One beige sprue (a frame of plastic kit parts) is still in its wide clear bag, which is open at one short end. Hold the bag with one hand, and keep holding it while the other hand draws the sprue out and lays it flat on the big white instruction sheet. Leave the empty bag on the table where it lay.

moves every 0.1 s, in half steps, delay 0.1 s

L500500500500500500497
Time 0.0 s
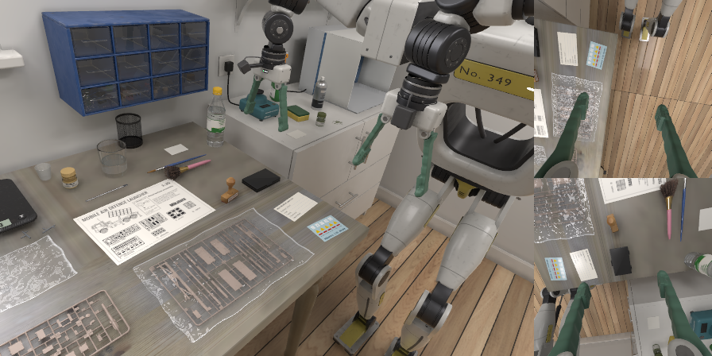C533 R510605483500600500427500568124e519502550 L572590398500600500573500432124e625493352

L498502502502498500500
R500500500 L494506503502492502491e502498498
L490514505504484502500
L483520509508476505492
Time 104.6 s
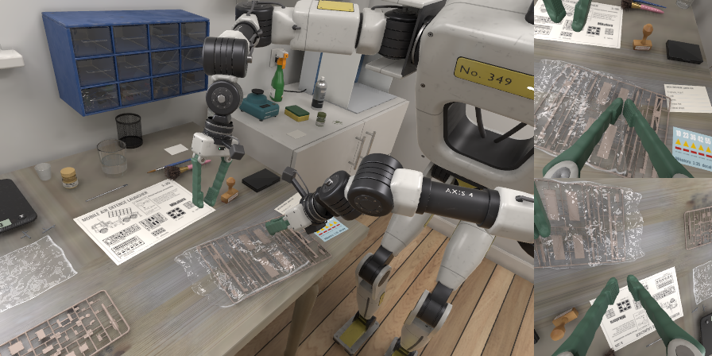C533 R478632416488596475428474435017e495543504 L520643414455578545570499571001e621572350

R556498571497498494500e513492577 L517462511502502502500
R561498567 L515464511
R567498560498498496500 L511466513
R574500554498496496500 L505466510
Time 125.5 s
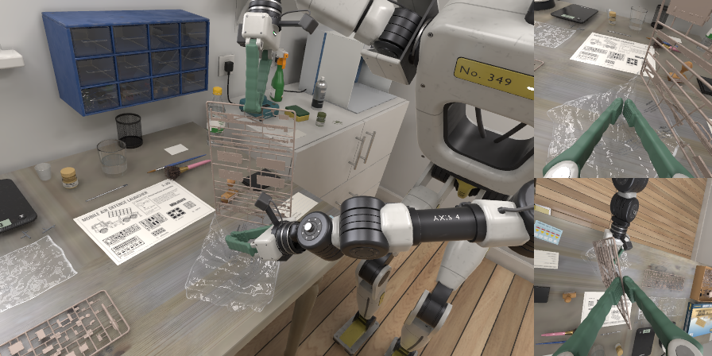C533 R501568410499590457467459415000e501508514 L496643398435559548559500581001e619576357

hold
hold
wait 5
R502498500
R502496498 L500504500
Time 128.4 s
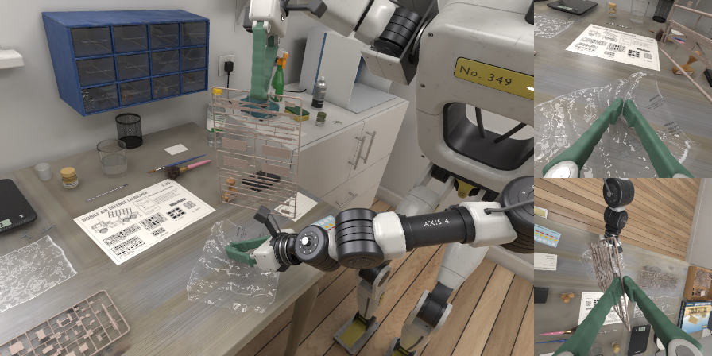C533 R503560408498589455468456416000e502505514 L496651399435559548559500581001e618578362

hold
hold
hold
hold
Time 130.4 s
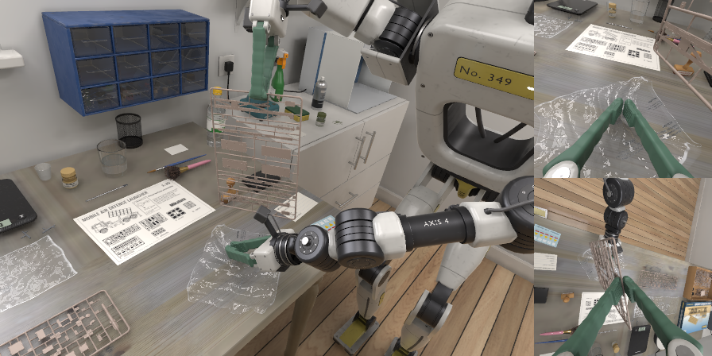C533 R503560408498589455468456416000e502505514 L496651399435559548559500581001e618578362

hold
hold
hold
hold
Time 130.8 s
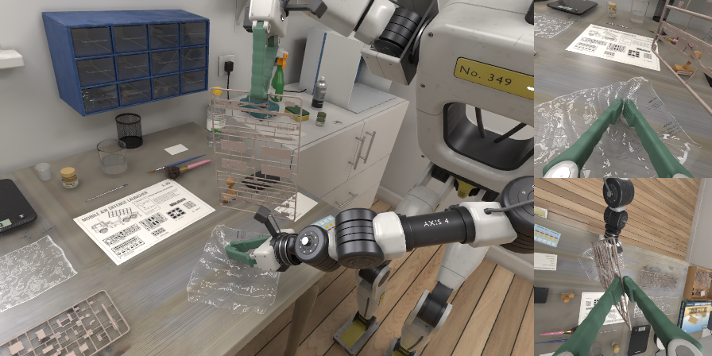C533 R503560408498589455468456416000e502505514 L496651399435559548559500581001e618578362

hold
hold
hold
hold
hold
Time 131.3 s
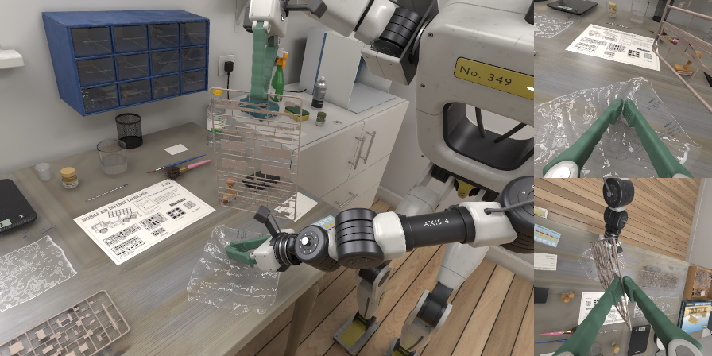C533 R503560408498589455468456416000e502505514 L496651399435559548559500581001e618578362

hold
hold
hold
hold
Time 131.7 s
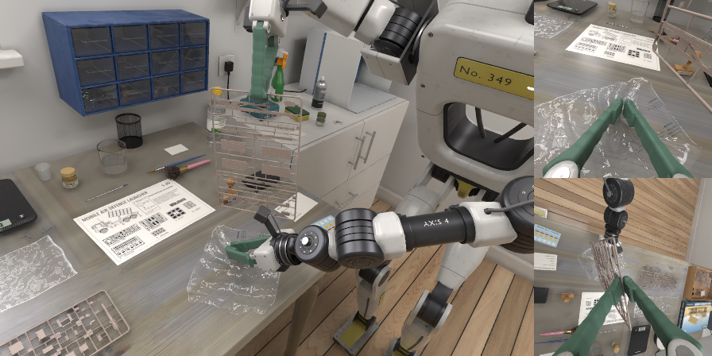C533 R503560408498589455468456416000e502505514 L496651399435559548559500581001e618578362

hold
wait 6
R496500504
R491500507500502500500
R485500515498504500500
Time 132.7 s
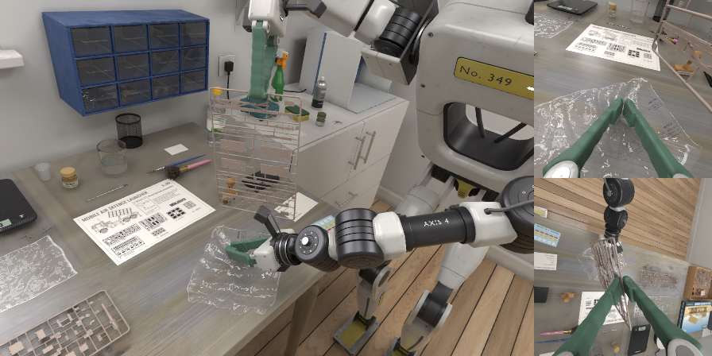C533 R502560409497589455468456416000e502505514 L496651399435559548559500581001e618578362

R476500522498504500500
R465502529500506502500e506502527
R455504532500508502500
R445504535500510502500
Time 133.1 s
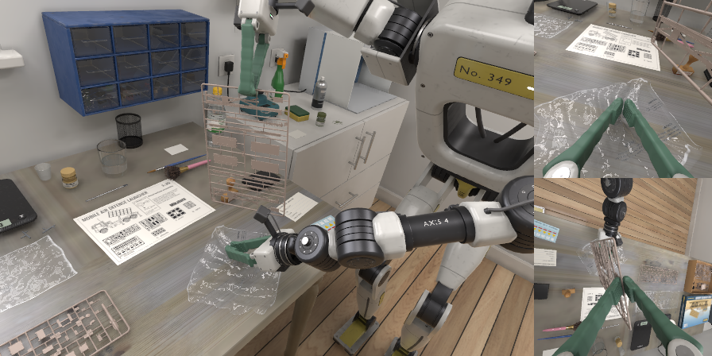C533 R496560414495589454465456418000e502507519 L496651399435559548559500581001e618578362

R432508540502512504500
R420510541502514504500
R412514539500516504500
R405516526501518506500
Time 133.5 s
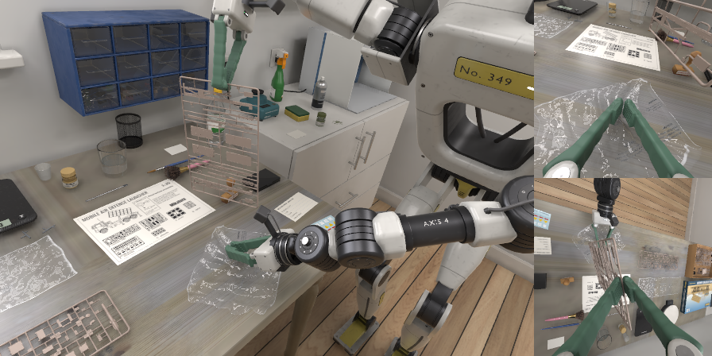C533 R481562422490589455458455421000e503510524 L496651399435559548559500581001e618578362

R401520512501520508500e497500490
R400522496501520508500
R401522486501518508500 L500500498
R404524474503516508500
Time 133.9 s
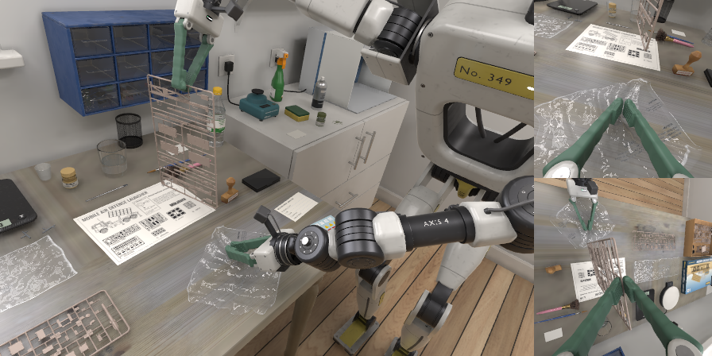C533 R460567424481589458450454427000e502511523 L496651399435559548559500581001e618578362

R407526466503514508500
R411528456501512506500
R414530451501510506500e491496419
R418530445501508506500e494496409
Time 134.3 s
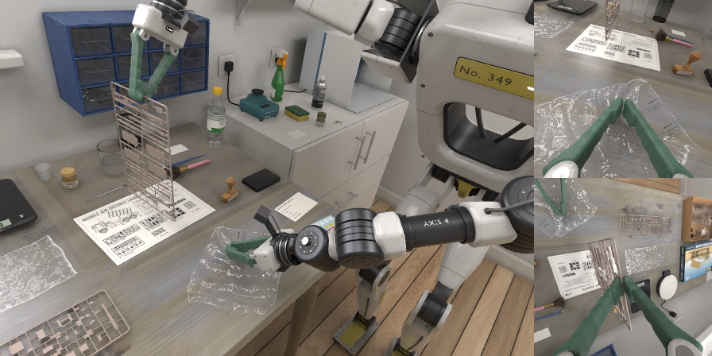C533 R440573416474589462445454431000e499511509 L496651399435559548559500581001e618578362

R423530443501506506500 L500500500
R432532446
R442534449500504504500
R454536456
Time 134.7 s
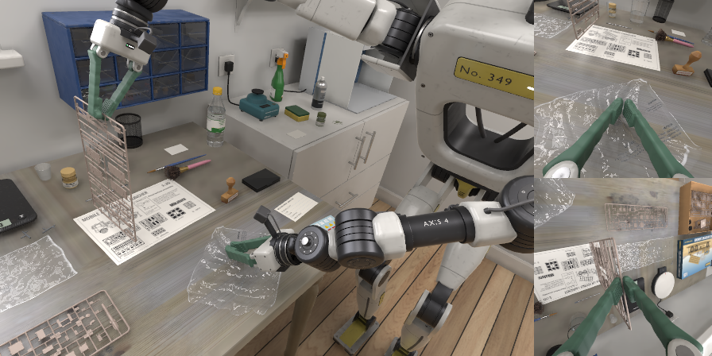C533 R424580406471589464443454432000e498512488 L496652399435559548559500581001e618578362

R467536463
R476532474
R484526481
R489518487
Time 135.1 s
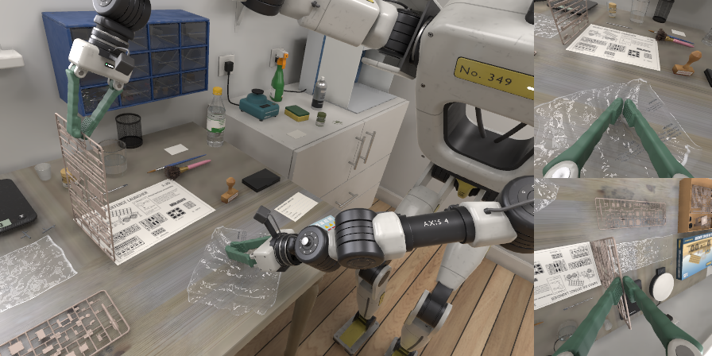C533 R417587399470588464443453433000e500517472 L496652399435559548559500581001e618578362

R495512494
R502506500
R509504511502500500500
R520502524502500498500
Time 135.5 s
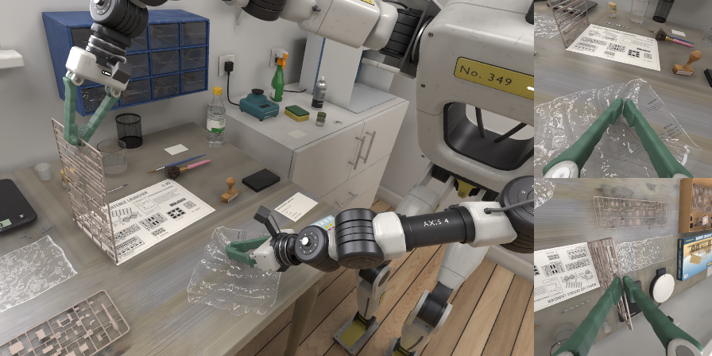C533 R417589398470588464443453433000e500519469 L496651399435559548559500581001e618578362

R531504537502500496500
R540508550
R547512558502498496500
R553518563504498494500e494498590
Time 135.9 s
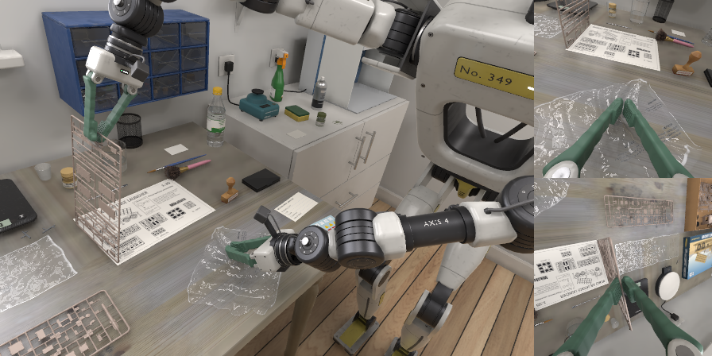C533 R424590407471589466442455432000e497518484 L496651399435559548559500581001e618578362

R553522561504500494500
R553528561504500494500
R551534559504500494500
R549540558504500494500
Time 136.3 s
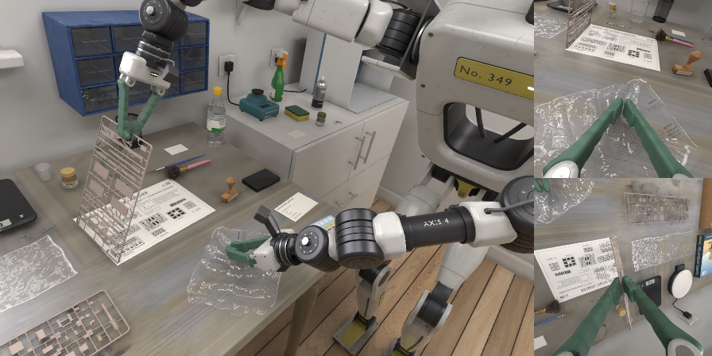C533 R435595420473591469441459430000e497519503 L496651399435559548559500581001e618578362

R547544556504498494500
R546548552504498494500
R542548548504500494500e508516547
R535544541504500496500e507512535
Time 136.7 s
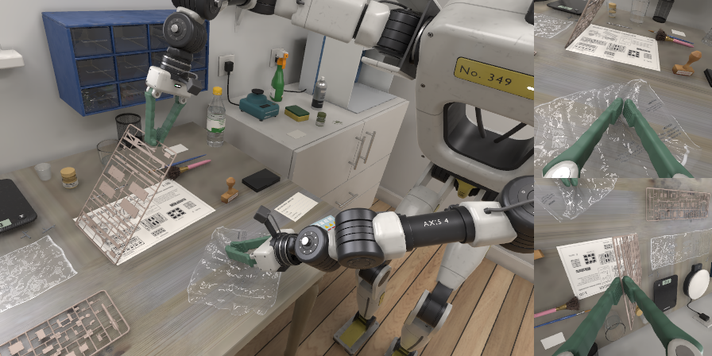C533 R445605432476593471440462429000e498524516 L496651399435559548559500581001e618578362

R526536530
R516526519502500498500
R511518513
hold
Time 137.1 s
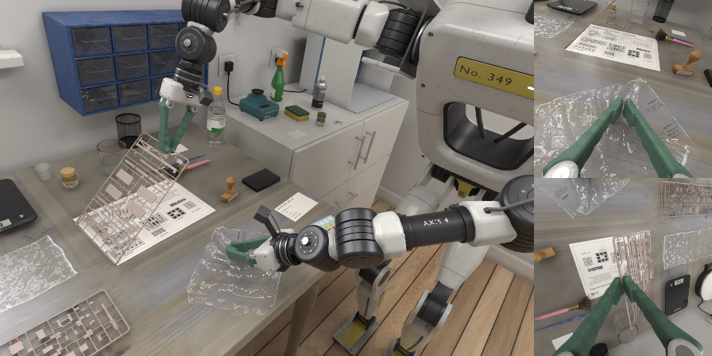C533 R450612438477594473440465428000e499527523 L496651399435559548559500581001e618578362

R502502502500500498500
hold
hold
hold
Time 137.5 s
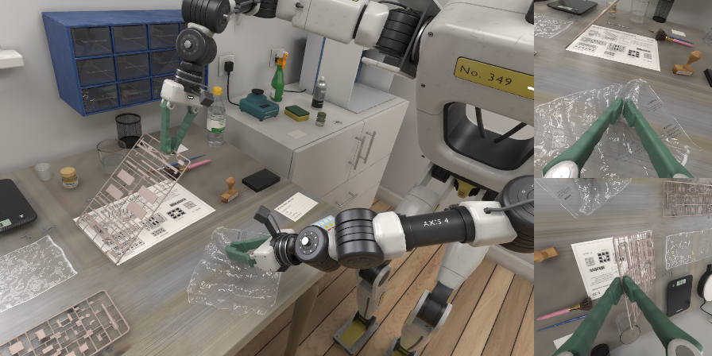C533 R450613438478594473439465428000e499527523 L496651399435559548559500581001e618578362

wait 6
R502504504
R507512509
R515526517502500498500
R520538524
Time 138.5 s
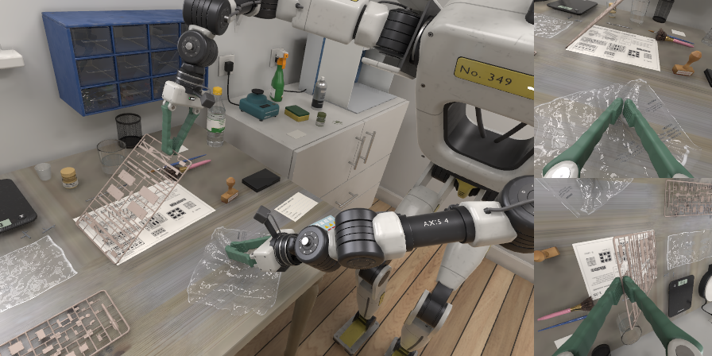C533 R451614440478594474439466428000e499528524 L496651399435559548559500581001e618578362

R526552528502500498500
R527562532502500498500
R527568532
R524570528502500498500
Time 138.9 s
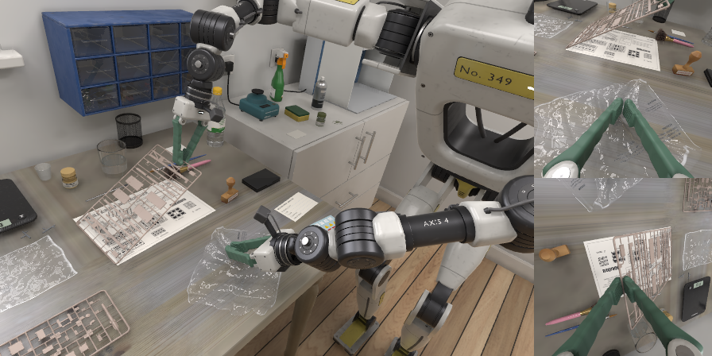C533 R457626446479595476439468428000e500532529 L496651399435559548559500581001e618578362

R520572524502500496500e501516506
R518572522e500516500
R515566517502500498500e500516500
R513560515
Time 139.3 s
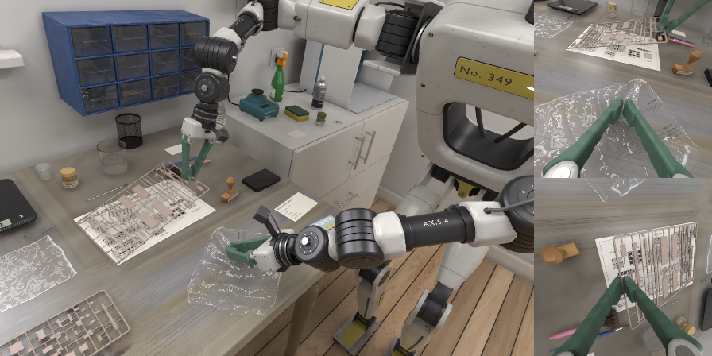C533 R461642451481596477438470427000e501536531 L496651399435559548559500581001e618578362

R509554511
R507546507500500498500
R506536504
R504528502
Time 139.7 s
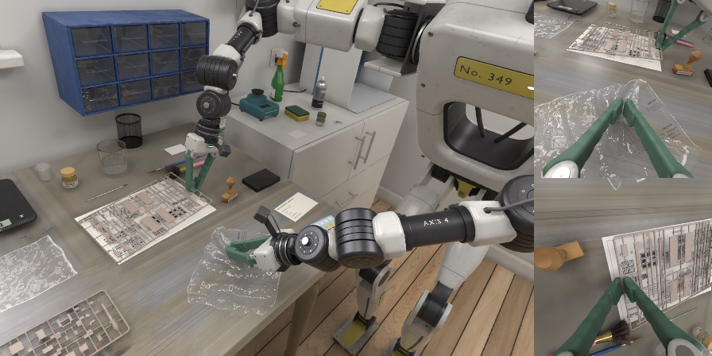C533 R463653453482596478438472427000e501540529 L496651399435559548559500581001e618578363

R500518502502500500500
R500510502502500500510
R500504500500500500507
hold
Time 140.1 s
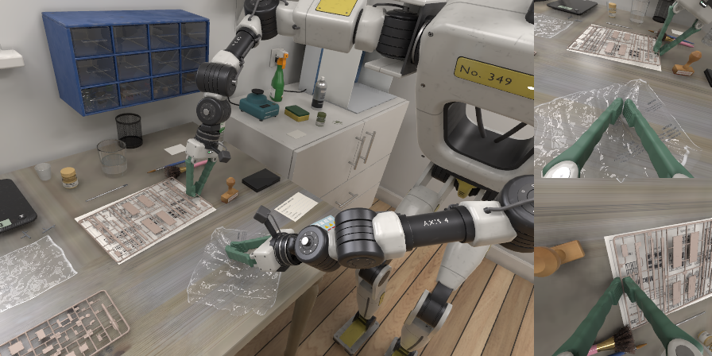C533 R463656454482596479438473427007e500541528 L496651399435559548559500581001e618578363

hold
hold
hold
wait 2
R502486500 L504500504
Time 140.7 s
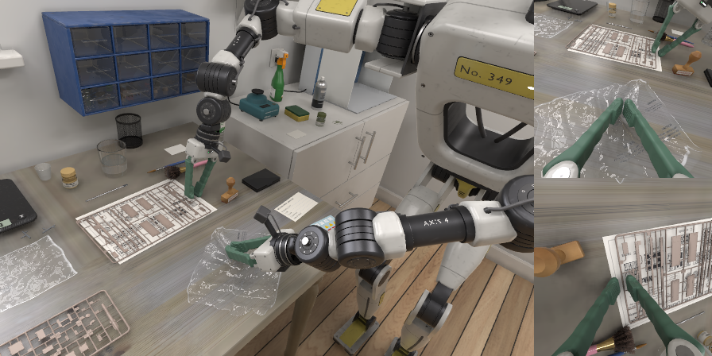C533 R463656453482596479438472427013e500541528 L496651399435559548559500581001e618578363

R500468496 L509498509498502498500
R502448474500498500500 L519496518
R506442452500498500497e490474475 L526494526498502498500
R510446427498496500500 L535496531496504496500
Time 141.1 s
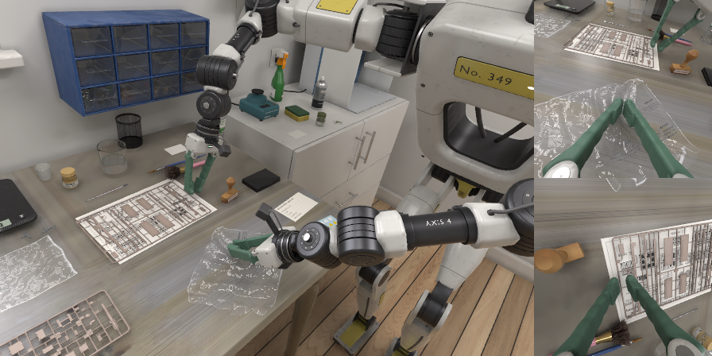C533 R463650451482596478438472426013e500540529 L498651401435560548559500580001e620579360

R512454411498496498496 L537494535496506496500
R512458405498496498500 L537494537496506496500
R512460405498496498500 L539500539496506496500
R518470405 L539502539496506496500
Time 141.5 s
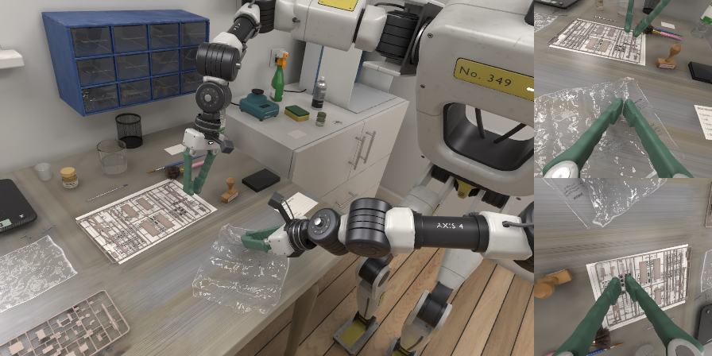C533 R466639434484596476440471425008e497535517 L506650408439563548562500579001e624582354

R526484406498498500500e491486421 L539506539497506494500
R534500405 L539508537497506494500
R538512405498500500503 L539510537496506496500
R544522407500500500503 L535512533496506496500
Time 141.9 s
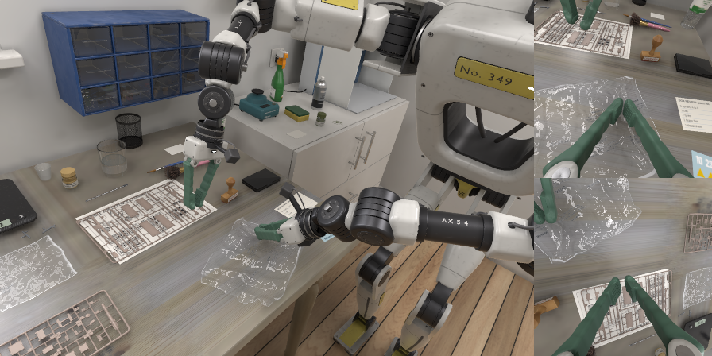C533 R471635413485596475441471425008e495533500 L514651417443566548565500576001e626583352

R542520407500500500492 L528508528496506496500
R542520405 L520504522
R542520405e516512409 L513502515500502498500
R544520407e522510410 L508502505500502498500
